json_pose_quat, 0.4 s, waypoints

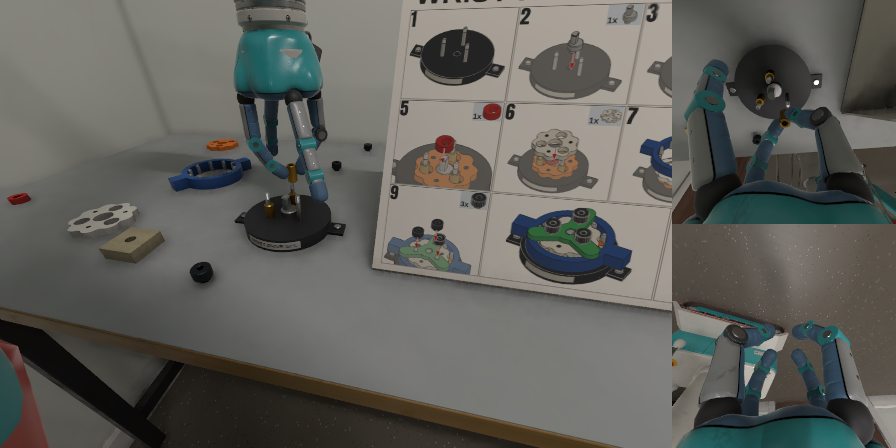R -154 -412 451, -1 0 -100, -89 45 1, 30, tips 0 -22 123, 21 0 123, 0 22 123, -21 0 123. L 348 250 913, 0 -1 -100, 89 -47 0, 6, tips 0 11 123, 76 0 121, 0 -9 123, -83 0 119. Base. Head 34 34. Camera 150 49 1020, 68 47 -57, 56 -83 0
{"right": {"position": [-0.154, -0.412, 0.451], "rotation": [0.006, 0.526, -0.850, -0.004], "gripper": 0.030, "thumb": [0.000, -0.022, 0.123], "index": [0.021, 0.000, 0.123], "middle": [0.000, 0.022, 0.123], "ring": [-0.021, 0.000, 0.123]}, "left": {"position": [0.348, 0.250, 0.913], "rotation": [0.004, 0.856, 0.517, -0.003], "gripper": 0.006, "thumb": [0.000, 0.011, 0.123], "index": [0.076, 0.000, 0.121], "middle": [0.000, -0.009, 0.123], "ring": [-0.083, 0.000, 0.119]}, "base": [0.000, 0.000, 0.000], "head": [0.600, 0.600]}

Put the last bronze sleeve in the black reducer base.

{"right": {"position": [-0.155, -0.412, 0.451], "rotation": [0.007, 0.526, -0.850, -0.004], "middle": [0.000, 0.021, 0.124]}, "left": {"position": [0.348, 0.246, 0.901], "rotation": [0.007, 0.853, 0.522, -0.003], "gripper": 0.000, "thumb": [0.000, 0.000, 0.117], "index": [0.075, 0.000, 0.122], "middle": [0.000, 0.008, 0.113], "ring": [-0.084, 0.000, 0.119]}, "head": [0.598, 0.601]}
